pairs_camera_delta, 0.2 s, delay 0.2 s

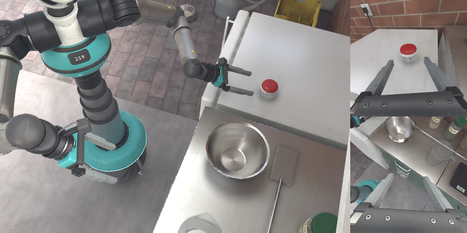R -159 114 777, 58 37 72, 14 83 -54, 80. L 276 -125 1178, 94 20 28, -3 87 -50, 80. Camera 1869, 0 -51 -86

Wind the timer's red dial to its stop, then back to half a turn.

R: position x=+0 y=+0 z=+0 | L: position x=-21 y=-13 z=-20 rotation rx=+0.1 ry=-0.1 rz=-0.2
